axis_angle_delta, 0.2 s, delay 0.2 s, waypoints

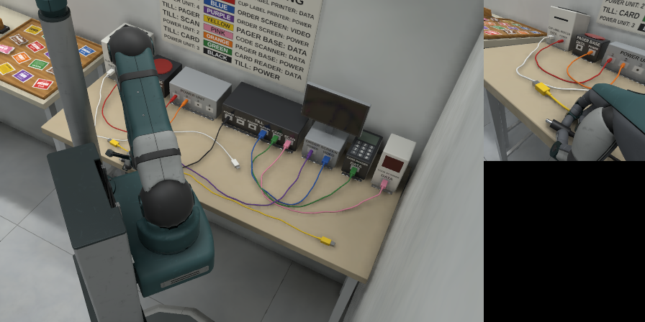R 68 444 846, -37 28 -88, 60 80 0, 0, tips 18 36 105, 19 56 107, 6 43 66. Base. Camera -119 -630 2039, 33 59 -74, 90 -42 6

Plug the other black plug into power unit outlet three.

position: -0.1 0.0 2.4; rotation: -0.35 0.10 -0.93 0.5; gripper: 0.0; thumb: 0.1 0.7 -0.3; index: 0.2 -0.8 -0.4; middle: 0.0 0.1 -0.4
base: 0.0 0.0 0.0
